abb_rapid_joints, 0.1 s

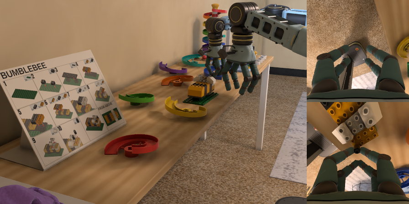R joints 94 25 -99 77 -86 90 -94, 536 -135 103, -4 -10 -99, 81 -58 3, 8, tips 19 -14 129, 19 11 130, -19 5 131, -19 -4 131. L joints 105 103 -87 131 -81 105 0, 307 390 190, -1 -1 -100, 87 -50 0, 37, tips 18 27 131, 19 -27 131, -19 -26 131, -19 26 131. Torso joints 569. Base. Camera 54 1506 492, 42 -86 -30, -90 -44 0
T_ROB_R: MoveAbsJ [94.5,25.5,-99.2,76.6,-86.3,89.9,-93.8], vmax, fine, tool0;
T_ROB_R: g_MoveTo 8.1;
T_ROB_R: Set_thumb [19.0,-13.8,129.1];
T_ROB_R: Set_index [18.6,10.5,130.2];
T_ROB_R: Set_middle [-18.6,5.3,130.8];
T_ROB_R: Set_ring [-18.6,-3.7,130.8];
T_ROB_L: MoveAbsJ [104.9,103.0,-87.5,131.3,-80.8,105.0,-0.4], vmax, fine, tool0;
T_ROB_L: g_MoveTo 37.4;
T_ROB_L: Set_thumb [18.4,26.6,130.8];
T_ROB_L: Set_index [18.6,-27.0,131.1];
T_ROB_L: Set_middle [-18.6,-26.3,131.3];
T_ROB_L: Set_ring [-18.6,26.2,131.4];
Set_torso [568.6];
Set_base [0.0,0.0,0.0];

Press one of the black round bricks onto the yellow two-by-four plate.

T_ROB_R: MoveAbsJ [94.1,25.3,-99.4,76.2,-86.5,89.6,-94.0], vmax, fine, tool0;
T_ROB_R: g_MoveTo 0.0;
T_ROB_R: Set_thumb [18.9,13.5,113.9];
T_ROB_R: Set_index [18.6,-32.3,91.2];
T_ROB_R: Set_middle [-18.6,-37.4,90.1];
T_ROB_R: Set_ring [-18.6,38.5,89.1];
T_ROB_L: MoveAbsJ [104.8,103.0,-87.5,131.2,-80.8,104.9,-0.4], vmax, fine, tool0;
T_ROB_L: g_MoveTo 36.8;
T_ROB_L: Set_thumb [18.4,26.4,130.8];
T_ROB_L: Set_index [18.6,-26.2,131.0];
T_ROB_L: Set_middle [-18.6,-26.3,131.2];
T_ROB_L: Set_ring [-18.6,25.8,131.3];
